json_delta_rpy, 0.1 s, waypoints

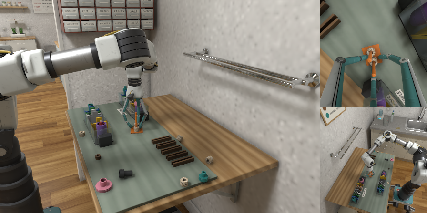R 546 13 813, 0 0 -100, -42 91 0, 36, tips 0 -24 200, 21 12 200, -22 12 200. Base. Camera 186 -972 1332, 41 83 -38, 90 -44 0

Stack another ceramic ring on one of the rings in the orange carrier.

{"arm": {"position": {"x": -0.2, "y": -0.1, "z": 4.7}, "rotation": {"roll": 0.4, "pitch": 0.1, "yaw": 0.0}, "thumb": {"thumb_x": 0.0, "thumb_y": -0.1, "thumb_z": 0.2}, "index": {"index_x": -0.2, "index_y": -0.2, "index_z": 0.0}, "middle": {"middle_x": -0.6, "middle_y": 0.3, "middle_z": -0.1}}, "base": {"forward": -0.1, "left": 0.1, "turn_left": 0.0}}
